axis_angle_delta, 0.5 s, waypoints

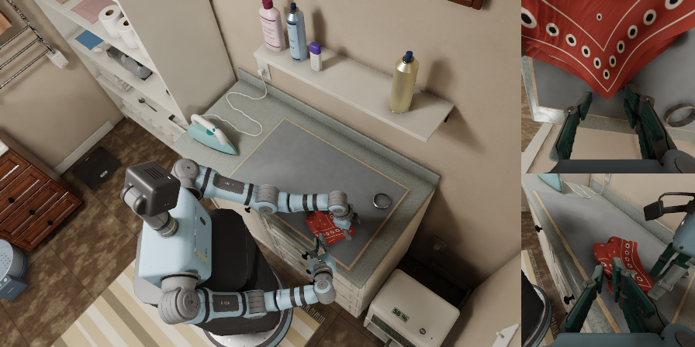R 453 41 933, 3 90 -44, 94 12 31, 14. L 578 85 906, 20 -6 -98, 47 88 4, 53. Camera 453 -453 2319, -12 51 -85, 98 -6 -18

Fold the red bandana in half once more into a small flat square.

left position: 0.1 0.3 -1.5; rotation: -0.01 -0.17 -0.99 0.1; gripper: 4.7
